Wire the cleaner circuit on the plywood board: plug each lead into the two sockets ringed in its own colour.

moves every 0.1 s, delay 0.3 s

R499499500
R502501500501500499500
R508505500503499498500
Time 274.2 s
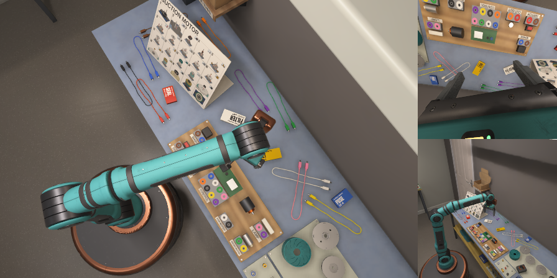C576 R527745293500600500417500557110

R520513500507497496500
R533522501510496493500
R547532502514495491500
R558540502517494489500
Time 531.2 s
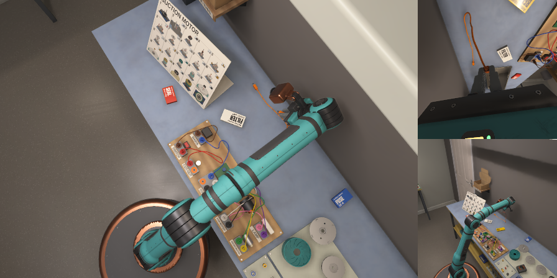C576 R571771339466590527438501421011

R439468477487475469500
R435473479490476470500
R433480480493477472500
R432493478495479475500
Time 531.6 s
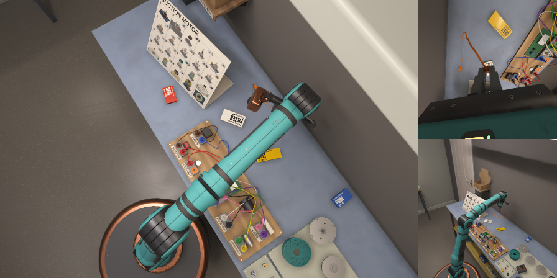C576 R558759329493600503463501407011

R432505475497482477500
R435517469498485481500
R439523463499486483500
R444528456500488486500
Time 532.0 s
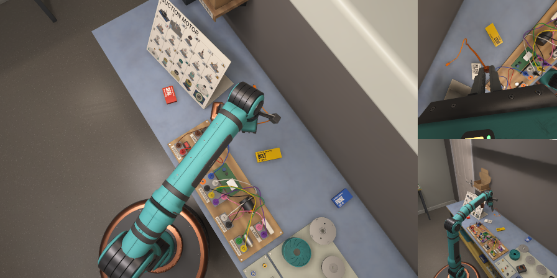C576 R536753322526596497489500401011

R448531451501489487500
R452534447501490489500
R456538445501491490500
R459543446501492491500
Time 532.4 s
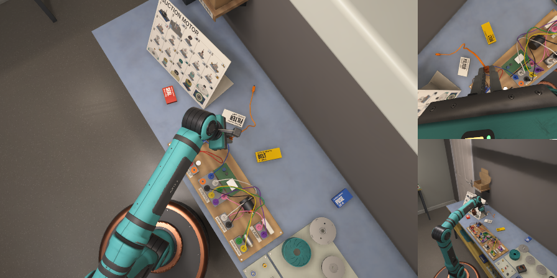C576 R516761309546589502505500400011

R462548448501493492500
R468554454501494493500
R474559461501495495500
R481558472501496496500
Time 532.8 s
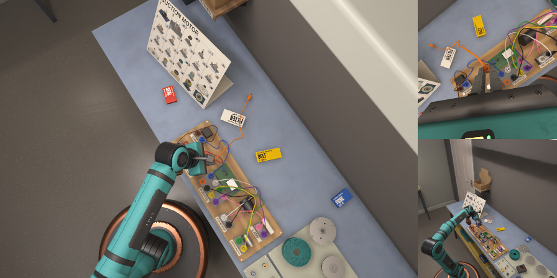C576 R501775291556582509516500401011

R487552481
R493540490
R497529495
R499516498
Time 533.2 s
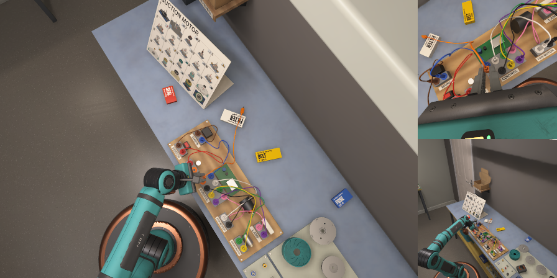C576 R493794279561578513521500402011

R499507499
hold
hold
hold
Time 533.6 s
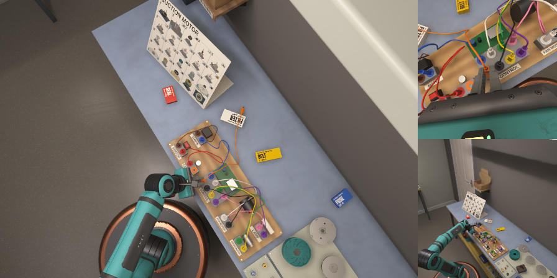C576 R492804277561578514522500402011

R499502501
R499506502
R499508502
R500508501
R500507500
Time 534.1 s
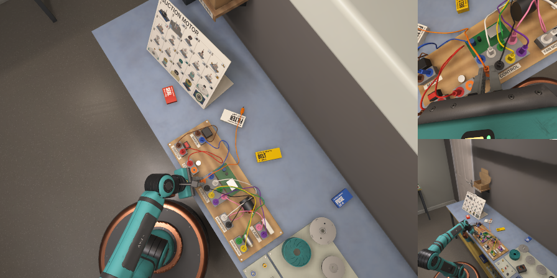C576 R492805277561578514522500402011

R500506500
R500507500
R500508499
R500511500
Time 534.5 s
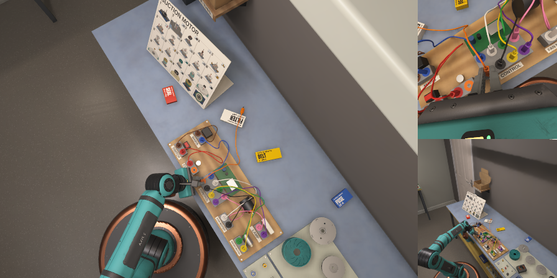C576 R492808277561578514522500402011

R501512500
R501512500
R501511500
hold
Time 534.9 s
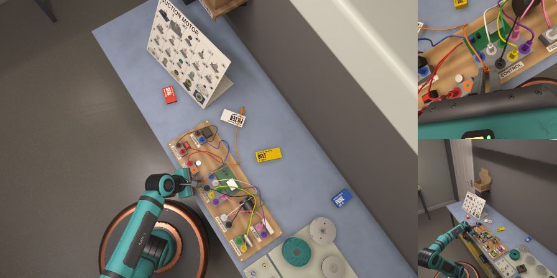C576 R491809277562577514522500402011

hold
R501503500500500501500
R500498500500500500500
R500497499
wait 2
R499499499500500500500
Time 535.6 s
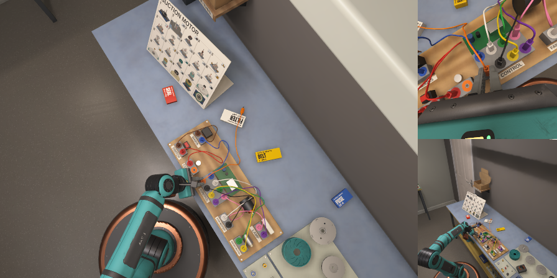C576 R491810277562577514522500402011

hold
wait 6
R500499499500500500511
hold
hold
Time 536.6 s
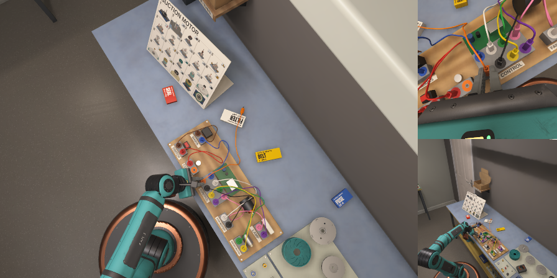C576 R491810277562577514522500402011

R499499500
hold
R497495500
R493487498
R487475499500503501500
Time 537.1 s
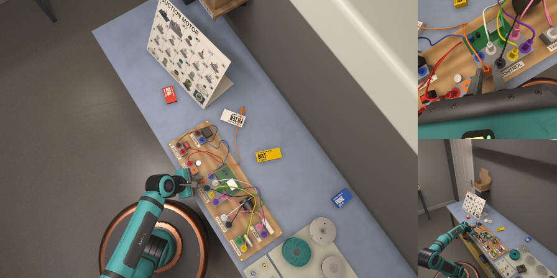C576 R491810277562577514522500402022

R480462501499505503500
R482457509499511506500
R489458518499517510500
R503466531499526515500
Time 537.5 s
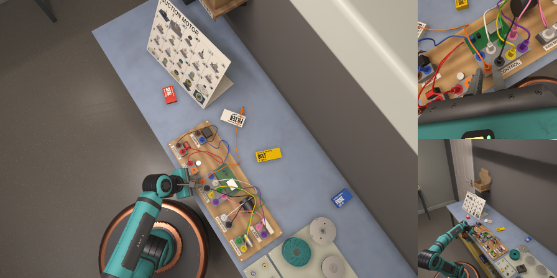C576 R489805277562578513520500402022

R515474543500533520500
R526482552503538522500
R532488556506541523505
R536494558509542523500
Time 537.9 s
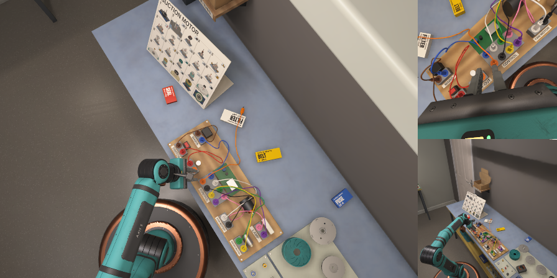C576 R486792283553585500500501400022

R539497559511542522500
R541500560514543521500
R543502561517543519500
R544504561520544516500
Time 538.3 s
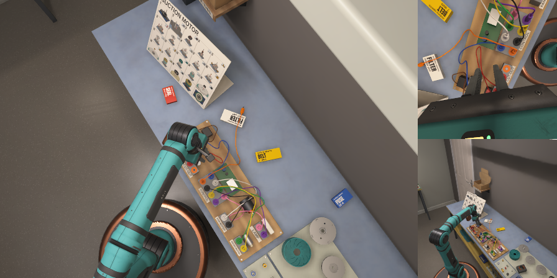C576 R496788302524596488454501411027

R545506562522544513500
R545508562524544510500
R545510562526544507500
R545512560526543504500
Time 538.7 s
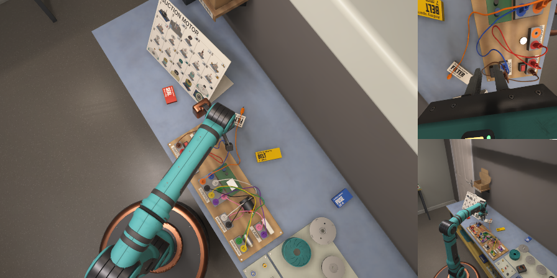C576 R511789323499600501416500446027

R543514557526541501500
R538518550523536498500
R531523541519530497500
R521523528513521496500
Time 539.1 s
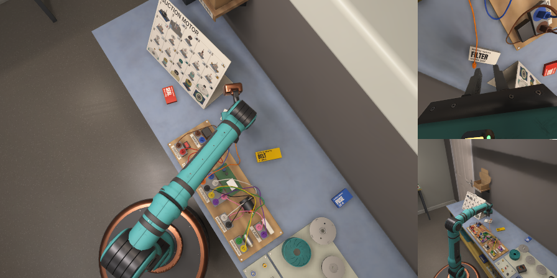C576 R526793344498595531400500494027

R512523516508512497500
R505516507
R501508502502502498500
R499502500
